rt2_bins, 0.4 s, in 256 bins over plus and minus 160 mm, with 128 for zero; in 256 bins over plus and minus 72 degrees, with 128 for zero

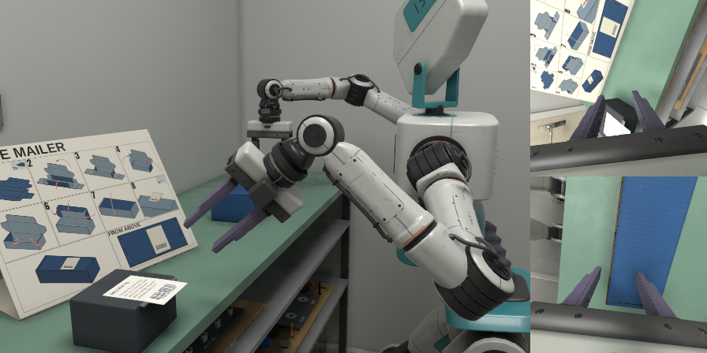R 535 -129 948, 1 0 -100, 100 7 1, 70. L 403 532 989, 75 5 -66, -60 -36 -71, 54. Base. Camera 20 1237 1249, 35 -91 -20, -93 -36 -1

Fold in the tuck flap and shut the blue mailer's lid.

0 129 128 136 129 128 129 142 103 212 121 150 127 109 147 128 128 128
